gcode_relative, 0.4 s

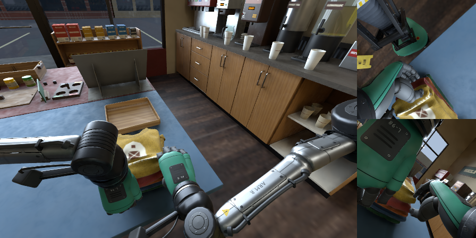R 408 -2 122, 56 13 -81, 79 19 58, 30, tips 15 25 124, 21 69 125, 4 70 125, -12 70 122, -28 72 109. L 372 122 117, 69 17 -70, 68 17 71, 31, tips 15 -24 124, 21 -69 125, 4 -70 125, -12 -71 121, -28 -72 109. Base. Head -6 30. Camera 151 -9 499, 79 -9 -61, -10 -99 1

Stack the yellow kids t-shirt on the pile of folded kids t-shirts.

T1 G91 G1 X-11.4 Y-8.8 Z12.5 A-2.5 B11.4 C-0.3 S35.8
T1 M100 (thumb) -0.1 -3.5 -0.1
T1 M100 (index) -0.1 2.3 0.0
T1 M100 (middle) 0.0 2.6 0.0
T1 M100 (ring) 0.0 2.4 0.0
T1 M100 (little) -0.3 2.7 0.0
T2 G91 G1 X-13.8 Y3.4 Z12.7 A-1.4 B5.1 C-0.1 S35.6
T2 M100 (thumb) 0.2 2.4 0.0
T2 M100 (index) 0.0 -1.1 0.1
T2 M100 (middle) 0.0 -1.1 0.1
T2 M100 (ring) 0.0 -1.7 0.0
T2 M100 (little) 0.0 -2.0 0.0
